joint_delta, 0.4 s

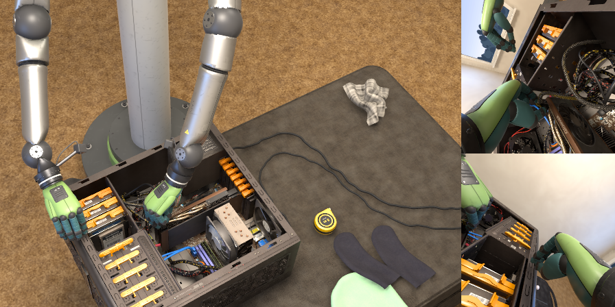R joints 36 6 -21 30 102 -23 -93, 704 -129 678, 37 24 -90, 78 44 44, 0, tips 11 46 120, 22 48 125, 3 54 126, -13 51 122, -27 53 110. L joints 61 1 -142 28 16 10 67, 647 74 623, 28 18 -94, -43 90 5, 0, tips 21 -39 122, 15 -65 125, 7 -45 63, -10 -43 56, -22 -41 51. Camera 1533 134 2211, -57 6 -82, 3 100 5

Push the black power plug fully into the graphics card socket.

R500500500499500500499500t500500500i501499500m500497499r500500500l500500500 L461523638455392560436499t496465479i512552465m500500500r500500500l501501501
